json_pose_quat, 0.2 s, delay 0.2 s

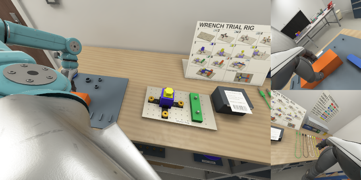R 537 -279 344, 0 1 -100, 100 0 0, 96, tips 15 -12 123, 21 106 124, 4 106 125. L 104 522 60, -4 -2 -100, 76 65 -4, 34, tips 15 -22 124, 24 -71 125, 6 -71 125. Base. Head 50 50. Camera 105 59 518, 42 49 -76, 76 -65 0
{"right": {"position": [0.537, -0.279, 0.344], "rotation": [0.000, -0.708, -0.706, -0.004], "gripper": 0.096, "thumb": [0.015, -0.012, 0.123], "index": [0.021, 0.106, 0.124], "middle": [0.004, 0.106, 0.125]}, "left": {"position": [0.104, 0.522, 0.060], "rotation": [0.011, -0.420, -0.907, 0.017], "gripper": 0.034, "thumb": [0.015, -0.022, 0.124], "index": [0.024, -0.071, 0.125], "middle": [0.006, -0.071, 0.125]}, "base": [0.000, 0.000, 0.000], "head": [0.868, 0.867]}

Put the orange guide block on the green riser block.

{"left": {"position": [0.108, 0.517, 0.141], "gripper": 0.019, "thumb": [0.016, -0.045, 0.118], "index": [0.022, -0.058, 0.122], "middle": [0.006, -0.059, 0.121]}, "head": [0.866, 0.866]}
